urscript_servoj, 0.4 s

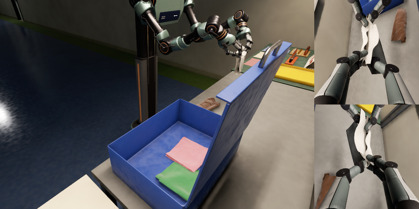R joints 33 -8 91 26 -89 -1, 660 -52 1144, 47 57 -67, 82 0 57, 0, tips 0 -4 146, 12 7 148, -12 5 147. L joints 33 -8 91 27 -89 -1, 660 57 1144, 47 -58 -67, -82 0 -57, 0, tips 0 7 146, 12 -5 148, -12 -6 147. Torso joints 852. Base. Camera 1005 -1120 1458, -56 63 -54, 75 66 0
servoj([0.5775, -0.1469, 1.5833, 0.4607, -1.5538, -0.0135]) # right
rq_move(255) # right
set_thumb([0.000, -0.004, 0.146]) # right
set_index([0.012, 0.007, 0.148]) # right
set_middle([-0.012, 0.005, 0.147]) # right
servoj([0.5773, -0.1363, 1.5831, 0.4771, -1.5531, -0.0131]) # left
rq_move(255) # left
set_thumb([0.000, 0.007, 0.146]) # left
set_index([0.012, -0.005, 0.148]) # left
set_middle([-0.012, -0.006, 0.147]) # left
set_torso([0.852])
set_base([0.000, 0.000, 0.0000])

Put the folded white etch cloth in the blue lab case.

servoj([0.5784, -0.1496, 1.5822, 0.4571, -1.5543, -0.0138]) # right
set_thumb([0.000, 0.028, 0.123]) # right
set_index([0.012, -0.020, 0.132]) # right
set_middle([-0.012, -0.020, 0.133]) # right
servoj([0.5775, -0.1326, 1.5829, 0.4810, -1.5533, -0.0126]) # left
set_thumb([0.000, -0.025, 0.124]) # left
set_index([0.012, 0.022, 0.132]) # left
set_middle([-0.012, 0.019, 0.132]) # left
set_base([0.013, -0.129, -0.0013])
